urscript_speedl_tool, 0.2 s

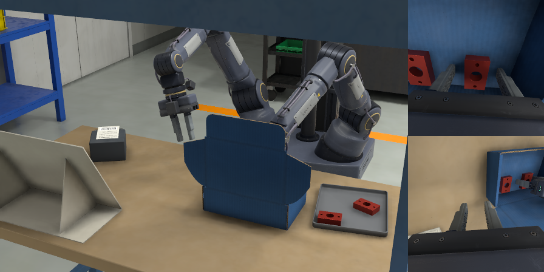R -65 679 1586, 21 94 -26, 87 -30 -39, 30. L 167 843 1422, -6 99 -12, 89 0 -45, 76. Base. Camera 860, -1 39 92, 100 1 0

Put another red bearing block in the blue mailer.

speedl(in_tool([0.000, 0.000, 0.000, 0.00, 0.00, 0.00]), a=5) # right
rq_move(184) # right
speedl(in_tool([-0.003, 0.000, -0.019, 0.00, 0.00, 0.00]), a=5) # left
rq_move(80) # left
set_base([0.000, 0.000, 0.00])
